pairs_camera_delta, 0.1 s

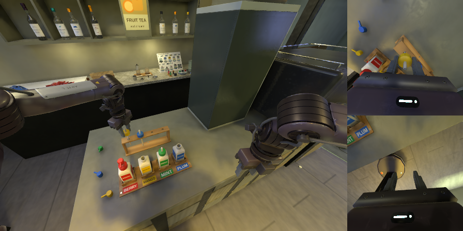R 262 207 421, 0 78 63, 100 -5 7, 44. L -265 91 642, 0 78 63, 39 -58 71, 36. Base. Camera 647, 0 -78 -63

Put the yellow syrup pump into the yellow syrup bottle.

R: position x=+0 y=+0 z=-1 | L: position x=+1 y=-36 z=-31 rotation rx=+0.0 ry=-13.7 rz=-11.0 grip=-8 | base forward=+0 left=+0 turn_left=+0.0
